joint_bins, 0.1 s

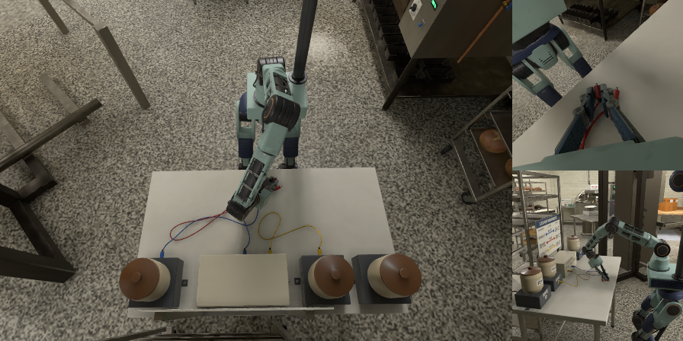R joints -5 61 -28 84 35 95 -1, 402 1 22, -63 46 -62, 59 81 0, 14. Torso joints 369. Base. Camera 883 -57 1092, -45 -1 -89, 1 100 -2

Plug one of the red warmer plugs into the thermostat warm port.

129 129 128 127 128 129 128 0 128 128 128 128
